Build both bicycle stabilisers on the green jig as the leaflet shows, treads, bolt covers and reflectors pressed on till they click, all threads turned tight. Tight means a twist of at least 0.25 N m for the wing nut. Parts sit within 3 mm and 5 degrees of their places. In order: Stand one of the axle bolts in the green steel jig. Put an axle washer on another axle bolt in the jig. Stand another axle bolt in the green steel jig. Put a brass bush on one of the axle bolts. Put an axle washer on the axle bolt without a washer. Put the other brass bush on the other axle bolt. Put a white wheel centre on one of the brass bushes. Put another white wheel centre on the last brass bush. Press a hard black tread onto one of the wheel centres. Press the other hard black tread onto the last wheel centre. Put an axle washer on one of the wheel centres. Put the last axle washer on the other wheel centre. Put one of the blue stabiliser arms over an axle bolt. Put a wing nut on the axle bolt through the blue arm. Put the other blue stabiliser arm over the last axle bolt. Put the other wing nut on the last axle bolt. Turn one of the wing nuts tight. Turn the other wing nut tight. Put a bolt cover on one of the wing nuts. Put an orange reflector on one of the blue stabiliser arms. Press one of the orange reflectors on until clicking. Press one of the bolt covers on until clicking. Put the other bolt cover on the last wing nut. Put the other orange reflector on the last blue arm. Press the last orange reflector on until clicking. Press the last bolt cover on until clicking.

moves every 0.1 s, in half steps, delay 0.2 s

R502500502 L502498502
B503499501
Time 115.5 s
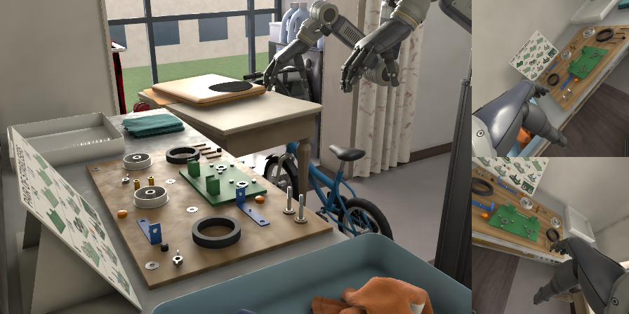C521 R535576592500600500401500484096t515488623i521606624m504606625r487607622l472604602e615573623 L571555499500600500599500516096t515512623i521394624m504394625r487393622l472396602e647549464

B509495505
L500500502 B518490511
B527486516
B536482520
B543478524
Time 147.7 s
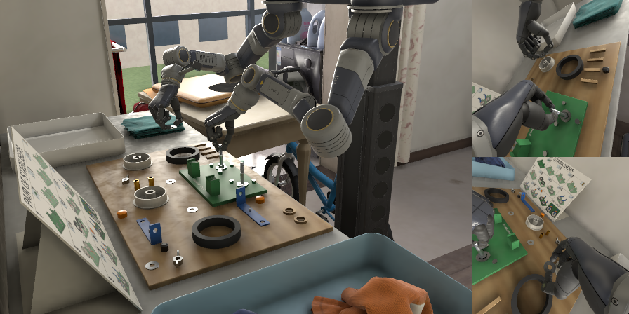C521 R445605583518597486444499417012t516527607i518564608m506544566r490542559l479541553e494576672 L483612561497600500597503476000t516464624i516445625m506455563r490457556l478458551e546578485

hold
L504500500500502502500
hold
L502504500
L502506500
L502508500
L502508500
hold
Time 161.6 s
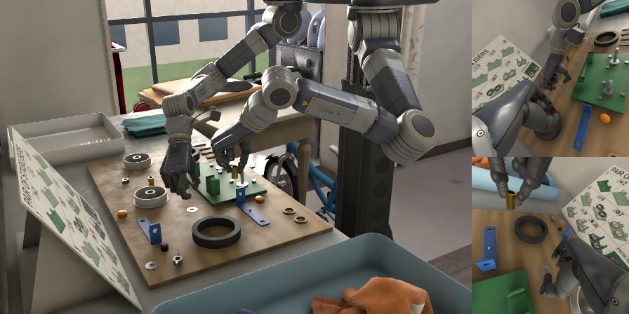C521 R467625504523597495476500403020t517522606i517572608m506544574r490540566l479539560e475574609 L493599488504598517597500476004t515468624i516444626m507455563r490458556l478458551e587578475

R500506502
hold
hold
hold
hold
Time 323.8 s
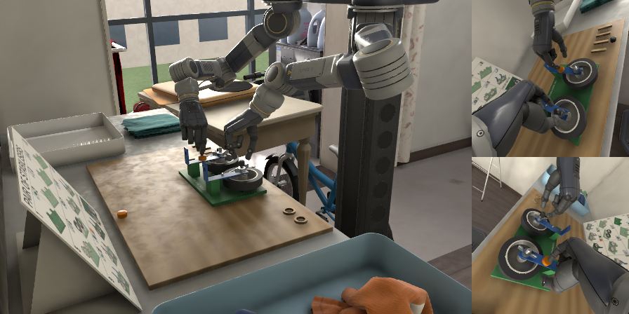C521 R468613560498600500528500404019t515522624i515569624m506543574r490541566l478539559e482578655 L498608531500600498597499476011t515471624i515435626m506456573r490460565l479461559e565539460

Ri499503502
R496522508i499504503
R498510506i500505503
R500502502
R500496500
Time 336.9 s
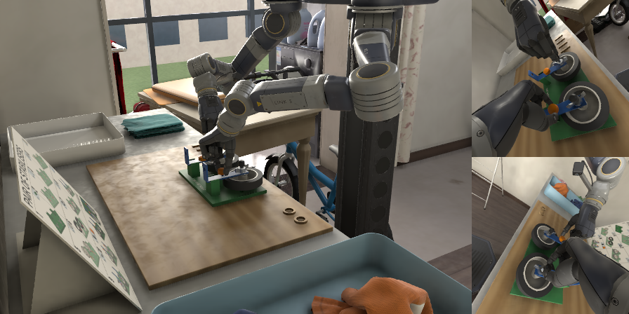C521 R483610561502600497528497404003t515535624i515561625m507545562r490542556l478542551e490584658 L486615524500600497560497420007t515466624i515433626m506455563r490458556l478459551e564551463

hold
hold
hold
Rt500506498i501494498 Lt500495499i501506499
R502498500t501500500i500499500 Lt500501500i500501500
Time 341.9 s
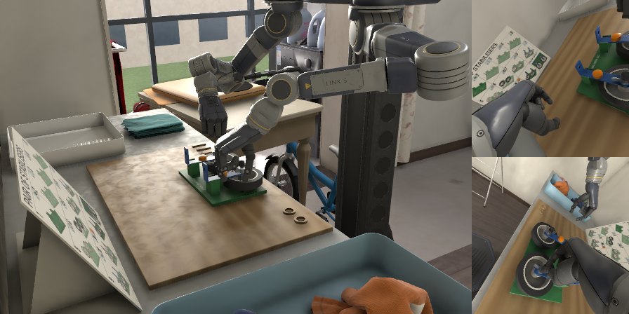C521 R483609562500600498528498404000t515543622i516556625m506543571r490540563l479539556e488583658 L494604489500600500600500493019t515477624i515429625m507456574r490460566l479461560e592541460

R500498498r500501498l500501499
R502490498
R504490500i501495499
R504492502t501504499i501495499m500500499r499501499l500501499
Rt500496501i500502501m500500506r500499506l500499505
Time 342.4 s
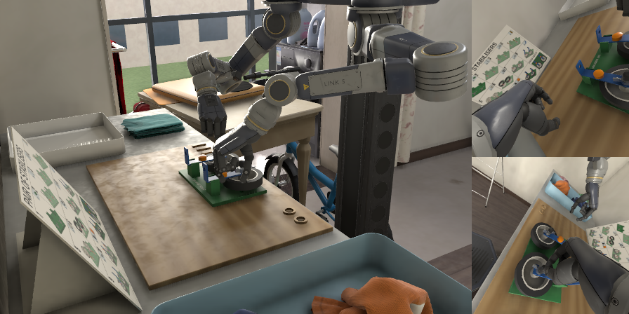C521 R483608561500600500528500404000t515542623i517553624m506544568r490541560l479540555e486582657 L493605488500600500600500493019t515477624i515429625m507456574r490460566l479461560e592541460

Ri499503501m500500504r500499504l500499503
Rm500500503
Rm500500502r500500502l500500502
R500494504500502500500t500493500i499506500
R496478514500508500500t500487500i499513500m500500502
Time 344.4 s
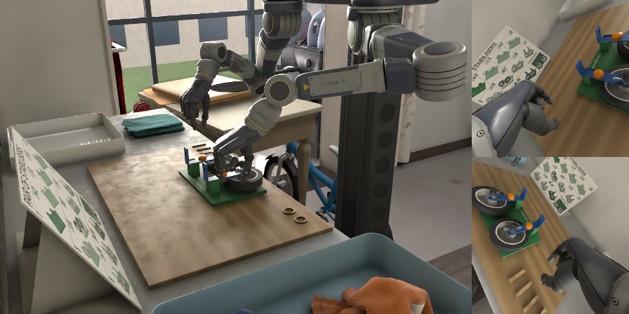C521 R466605592500600500444500417016t515525624i515569625m506543574r490540566l478539560e516589673 L493605488500600500600500493019t515477624i515429625m507456574r490460566l479461560e592541460

R502500500
hold
hold
hold
hold
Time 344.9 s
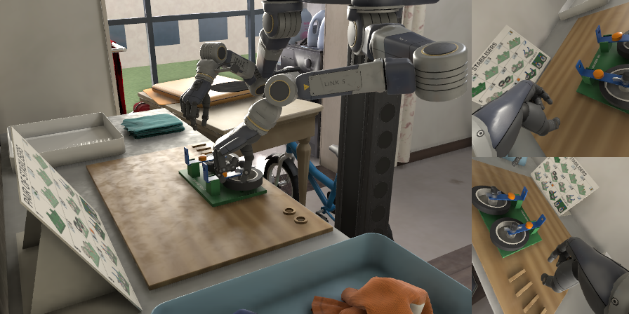C521 R466605592500600500444500417016t515525624i515569625m506543574r490540566l478539560e516589673 L493605489500600500600500493019t515477624i515429625m507456574r490460566l479461560e592541460

hold
hold
hold
hold
hold
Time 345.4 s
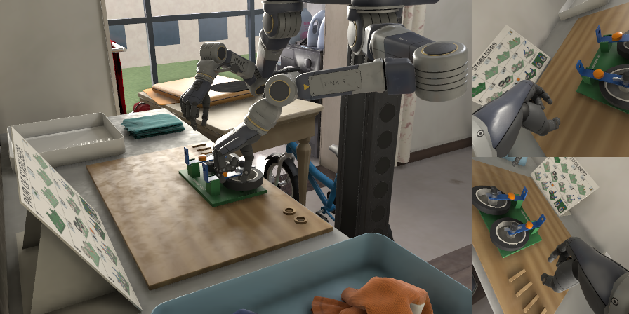C521 R466605592500600500444500417016t515525624i515569625m506543574r490540566l478539560e516589673 L493605489500600500600500493019t515477624i515429625m507456574r490460566l479461560e592541460

done
